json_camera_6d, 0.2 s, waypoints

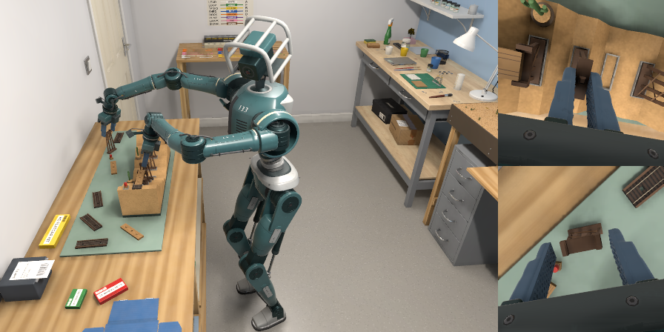R -697 -172 1973, -28 73 62, 41 -50 77, 56. L -443 -14 1693, -31 81 49, -8 -54 84, 13. Base. Camera 1047, 0 -84 -54
{"right": {"position": [-0.697, -0.172, 1.973], "rotation": [-0.868, -0.471, 0.157, 0.408, -0.497, 0.766], "gripper": 0.056}, "left": {"position": [-0.443, -0.014, 1.693], "rotation": [-0.947, -0.221, -0.234, -0.082, -0.537, 0.840], "gripper": 0.013}, "base": [0.000, 0.000, 0.000]}

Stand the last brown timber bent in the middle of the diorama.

{"right": {"position": [-0.698, -0.171, 1.974], "rotation": [-0.865, -0.478, 0.153, 0.409, -0.494, 0.767], "gripper": 0.034}, "left": {"position": [-0.443, -0.010, 1.696], "rotation": [-0.947, -0.221, -0.233, -0.082, -0.536, 0.840], "gripper": 0.008}, "base": [0.000, 0.000, 0.000]}
